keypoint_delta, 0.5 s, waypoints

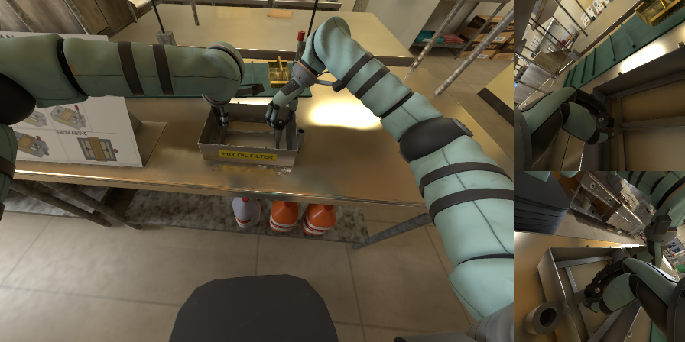R 72 328 388, 0 100 0, -92 0 -40, 25, tips 13 20 105, 20 59 105, 6 58 106. L -97 327 402, 0 100 1, 48 1 -88, 26, tips 12 -18 105, 20 -57 106, 5 -57 106. Base. Camera 1285, 1 83 56, 100 -1 0

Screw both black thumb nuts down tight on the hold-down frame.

R500500500484500473516500527t501515496i499492498m500493497 L500500501472501511529501484t501484496i499508497m500506497 B500500500
